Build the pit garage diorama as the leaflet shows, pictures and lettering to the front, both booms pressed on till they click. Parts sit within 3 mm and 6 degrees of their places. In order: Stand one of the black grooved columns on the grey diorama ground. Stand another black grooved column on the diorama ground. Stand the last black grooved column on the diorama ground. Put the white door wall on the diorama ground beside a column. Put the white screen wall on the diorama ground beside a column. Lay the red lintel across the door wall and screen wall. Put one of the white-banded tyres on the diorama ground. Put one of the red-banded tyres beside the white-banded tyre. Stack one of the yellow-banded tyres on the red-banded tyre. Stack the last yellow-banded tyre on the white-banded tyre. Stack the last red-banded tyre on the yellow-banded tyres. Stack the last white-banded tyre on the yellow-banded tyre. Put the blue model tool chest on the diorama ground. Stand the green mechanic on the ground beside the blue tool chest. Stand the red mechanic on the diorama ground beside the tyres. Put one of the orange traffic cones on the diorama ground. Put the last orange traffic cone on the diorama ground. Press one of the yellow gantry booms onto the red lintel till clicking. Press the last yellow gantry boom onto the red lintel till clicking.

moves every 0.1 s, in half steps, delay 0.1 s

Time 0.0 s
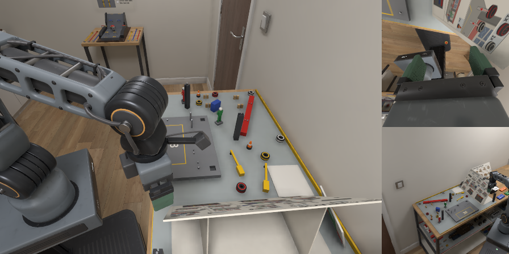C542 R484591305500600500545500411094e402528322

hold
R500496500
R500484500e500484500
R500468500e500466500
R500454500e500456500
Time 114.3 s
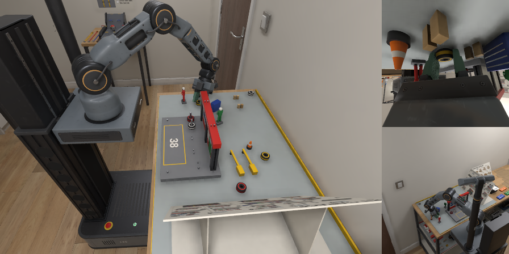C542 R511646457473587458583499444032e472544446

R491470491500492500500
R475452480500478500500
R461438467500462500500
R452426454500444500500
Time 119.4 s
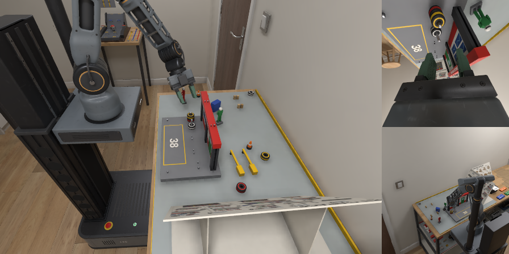C542 R500612416537585463591475533045e431505415

R580442463526562477500
R597460469526564481500
R609484474528564485500
R613508472531564490500
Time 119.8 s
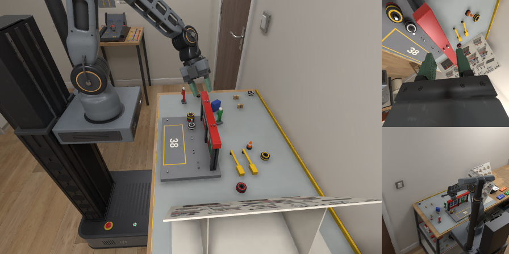C542 R516599407534587463589458482045e433505413

R608530468531564494500
R601550460530564497500
R593566453530564497500
R585574446533562498500
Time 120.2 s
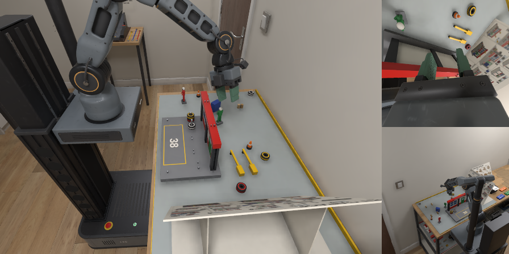C542 R540604400521593470566464434045e456515411

R580580442532558496500
R575582441529554495500
R571584438528552496500
R567582436524546494500
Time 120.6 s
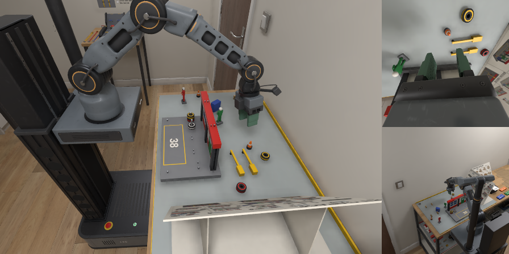C542 R560623386512598488523485404045e480539400

R558574436520538491500
R547560444515528490500
R533542457509518491500
R520524473503510494500
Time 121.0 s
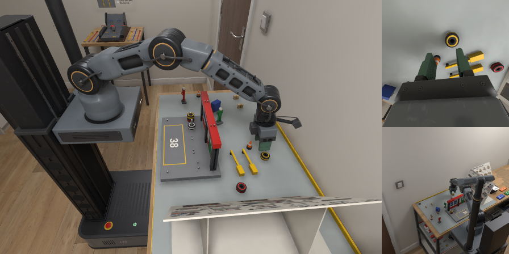C542 R570636374515599498498498400045e486555393

R509510491501504497500
R502502499
hold
hold
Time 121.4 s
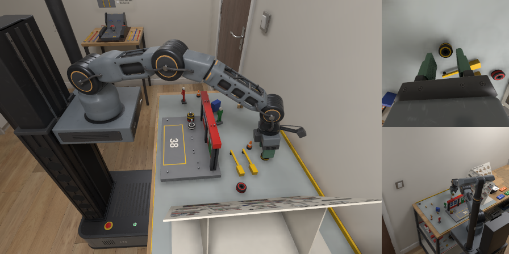C542 R573639371518598499494500400045e487560391

R502514499
R504526500
R506530499
R506524499
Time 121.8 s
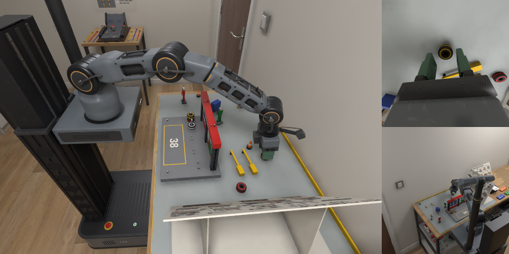C542 R573642371518598499494500400045e488562391

R503520501
R503514501
R502508499
hold
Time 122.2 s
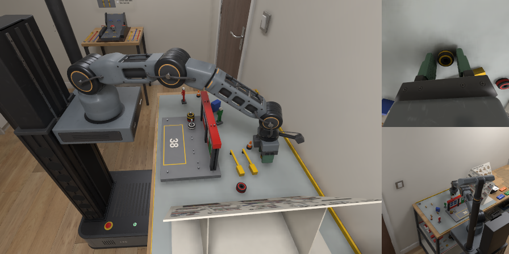C542 R574647371518598499494500400045e489566391

R500500500
hold
R500500500500500500460
R500500500500500500460
R500500500500500500460
hold
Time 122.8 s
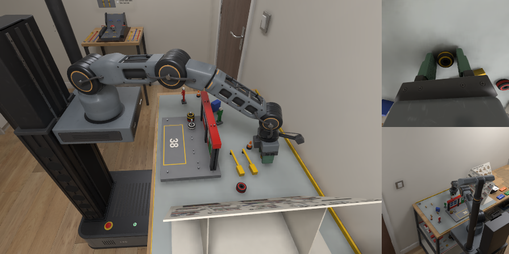C542 R574647371518598499494500400045e489567391

R500500500500500500461
hold
R500496500
R498476501
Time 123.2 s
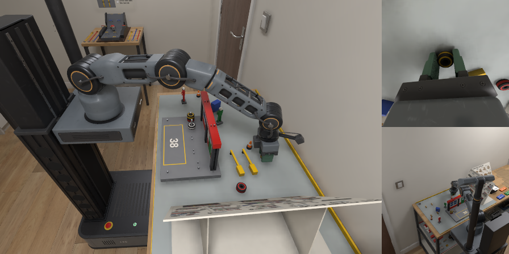C542 R574647371518598498494500400032e489567391

R490450503
R470422512
R448406522
R424404533
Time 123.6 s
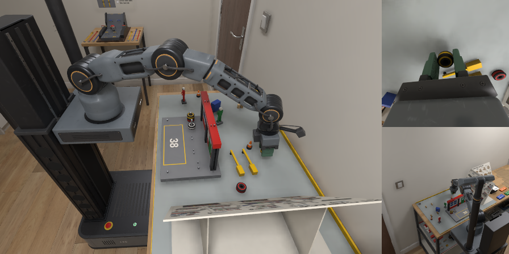C542 R572637372518598498494500400032e486556392

R407412538
R398422543501498502500
R393428545501496502500
R390430545501494502500
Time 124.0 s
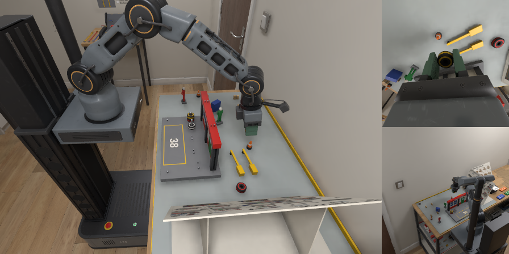C542 R553618380519598498494500400032e471528397

R389434543501492502500
R385446545500490504500
R383458549499490503500
R391482546501492502500
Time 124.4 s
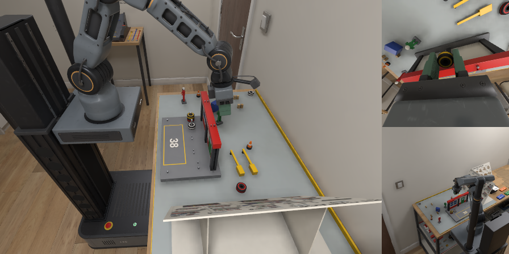C542 R529604389519598500500500400032e448511403

R404510546501492502500
R427544545501494502500
R446570543501494502500
R466592537501494502500
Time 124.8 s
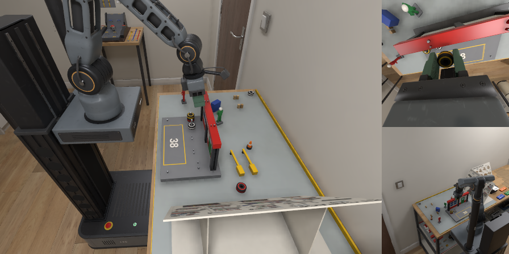C542 R508606400519598500505500400032e432505407

R483600532500494500500
R495582523500496500500
R499554514
R499526507
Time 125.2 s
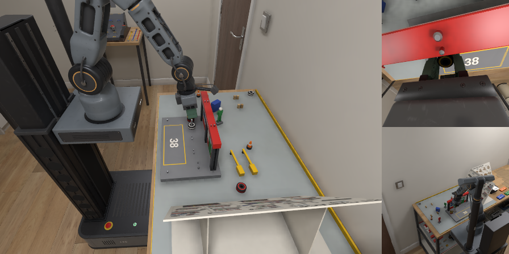C542 R504625407518598501509500400032e443508408

R499508503
R500500500
hold
hold
hold
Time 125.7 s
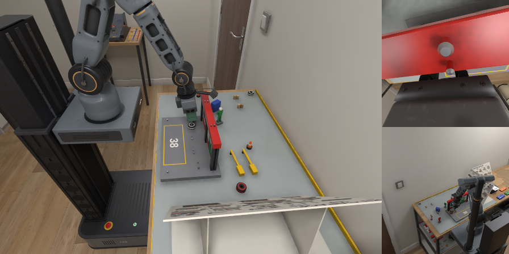C542 R504629407518598501509500400032e446510408

R500502500
R500506500
R501510502500498500500
R500510500
R500510500
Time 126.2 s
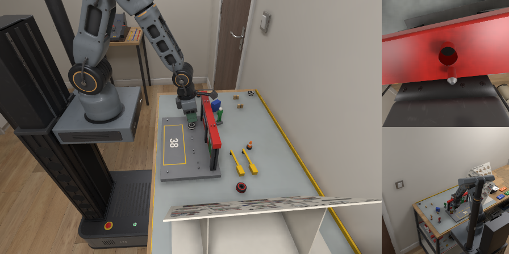C542 R504630408518598501510500400032e447510408

R500508500
R500508500
R500508500
R500506500
